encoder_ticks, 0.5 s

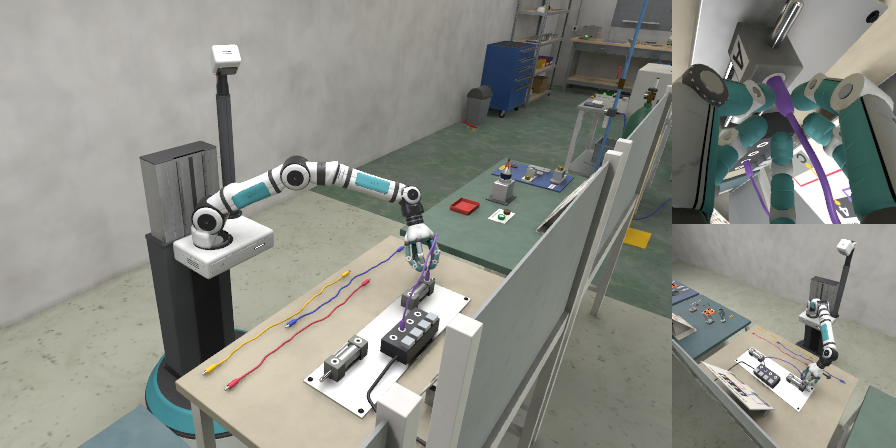R joints -39 54 52 -39 63 83, 748 377 103, 54 -29 -79, 69 -38 61, 29, tips 0 -24 144, 21 -6 146, 15 16 145, -14 17 145, -21 -6 146. Torso joints 558. Base. Camera 1399 -951 1009, -55 69 -46, 77 64 3
1603,2665,2640,1601,2765,2992,29,0,-24,144,21,-6,146,15,16,145,-14,17,145,-21,-6,146,558,0,0,2048

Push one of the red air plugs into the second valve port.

1560,2608,2700,1598,2790,3029,36,0,-26,147,25,-8,146,15,20,146,-16,21,147,-25,-8,146,558,0,0,2048
